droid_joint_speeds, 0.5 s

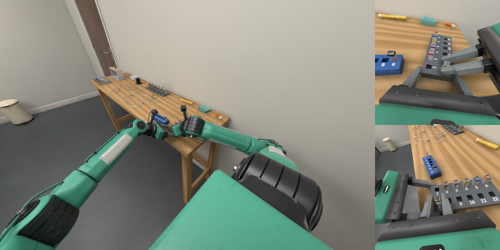R joints -2 58 1 135 -155 75 48, 531 -417 46, 79 -15 -59, -19 -98 1, 20. L joints 69 -18 -78 51 104 -46 130, 552 -404 20, -16 -83 -53, -98 19 1, 80. Torso joints 519. Camera 113 -66 502, 53 -57 -62, -73 -68 0

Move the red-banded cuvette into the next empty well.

[0.08, 0.05, 0.05, 0.03, 0.12, 0.08, -0.01, 0.83, 0.00, 0.00, 0.00, 0.00, 0.00, 0.00, 0.00, 0.37, 0.000]
